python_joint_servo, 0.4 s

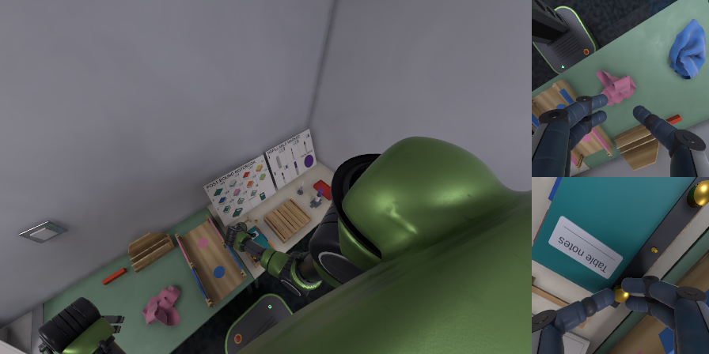R joints -15 1 69 -42 -58 -97, 468 -178 804, -1 2 -100, -65 76 2, 9, tips 0 -15 129, 12 10 130, -12 12 131. L joints 13 -11 129 -26 -87 -143, 402 342 1085, 0 0 -100, 57 82 0, 32, tips 0 25 145, 12 -24 147, -12 -24 147. Torso joints 813. Base. Head -39 50. Camera 92 -48 1814, 50 -40 -77, -62 -78 0
right.servo_j([-0.264, 0.022, 1.203, -0.728, -1.020, -1.686])
right.gripper.move(0.009)
right.move_thumb(0.000, -0.015, 0.129)
right.move_index(0.012, 0.010, 0.130)
right.move_middle(-0.012, 0.012, 0.131)
left.servo_j([0.219, -0.189, 2.253, -0.450, -1.512, -2.501])
left.gripper.move(0.032)
left.move_thumb(0.000, 0.025, 0.145)
left.move_index(0.012, -0.024, 0.147)
left.move_middle(-0.012, -0.024, 0.147)
torso.move(0.813)
base.move(0.000, 0.000, 0.000)
head.move(-0.675, 0.873)

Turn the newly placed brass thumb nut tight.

right.servo_j([-0.245, 0.258, 0.894, -0.516, -1.628, -0.781])
right.gripper.move(0.000)
right.move_thumb(0.000, -0.010, 0.126)
right.move_index(0.012, 0.007, 0.128)
right.move_middle(-0.012, 0.007, 0.128)
